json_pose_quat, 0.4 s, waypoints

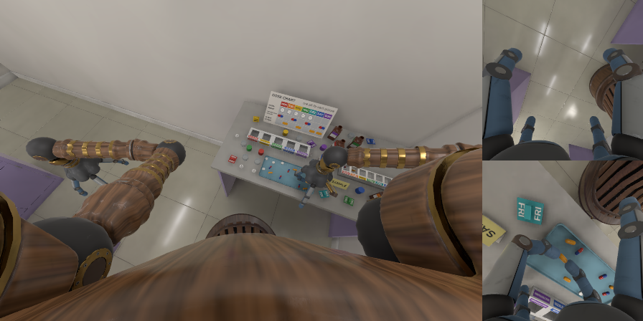R 344 -370 32, 0 0 -100, 47 88 0, 20, tips 0 -20 162, 132 0 168, 0 20 163, -133 0 168. L 437 651 72, 0 0 -100, 69 -73 0, 195, tips 0 110 179, 110 0 179, 0 -110 179, -110 0 179. Camera 98 -6 840, 44 -3 -90, -8 -100 0
{"right": {"position": [0.344, -0.370, 0.032], "rotation": [0.002, -0.242, -0.970, 0.001], "gripper": 0.020, "thumb": [0.000, -0.020, 0.162], "index": [0.132, 0.000, 0.168], "middle": [0.000, 0.020, 0.163], "ring": [-0.133, 0.000, 0.168]}, "left": {"position": [0.437, 0.651, 0.072], "rotation": [0.002, -0.929, -0.370, -0.001], "gripper": 0.195, "thumb": [0.000, 0.110, 0.179], "index": [0.110, 0.000, 0.179], "middle": [0.000, -0.110, 0.179], "ring": [-0.110, 0.000, 0.179]}}

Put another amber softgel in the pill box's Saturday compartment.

{"right": {"position": [0.344, -0.370, 0.045], "gripper": 0.005, "thumb": [0.000, -0.019, 0.162], "middle": [0.000, 0.017, 0.161]}}
